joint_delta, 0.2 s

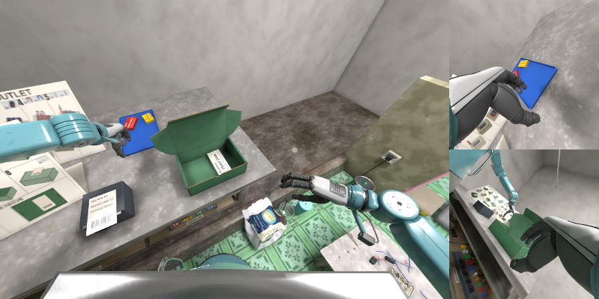R joints -21 43 10 121 117 -52 -78, 332 -204 952, 29 61 -74, 32 67 67, 50, tips 15 14 124, 21 79 126, 4 80 125. L joints 98 71 -111 112 41 -57 70, 510 384 957, 4 11 -99, -98 -17 -6, 64, tips 15 -7 125, 21 -86 125, 4 -86 125. Torso joints 341. Base. Head 0 50. Camera 133 0 1392, 64 0 -77, 0 -100 0

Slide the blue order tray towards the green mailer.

R500500501501500500501501t500499500i500500500m500500500 L482411504362522479586501t500501500i500500500m500501500 B500500500
